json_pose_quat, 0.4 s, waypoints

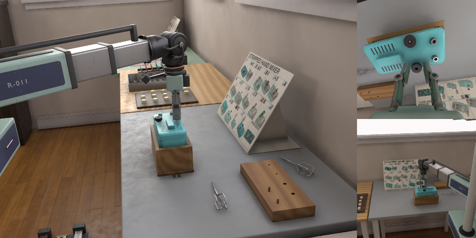R 626 309 156, 0 0 -100, 16 99 0, 34. Base. Camera 493 -791 562, 12 93 -36, 99 -14 -5
{"arm": {"position": [0.626, 0.309, 0.156], "rotation": [0.000, 0.079, 0.997, -0.002], "gripper": 0.034}, "base": [0.000, 0.000, 0.000]}

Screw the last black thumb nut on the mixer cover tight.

{"arm": {"rotation": [0.001, -0.025, 1.000, -0.002], "gripper": 0.015}}
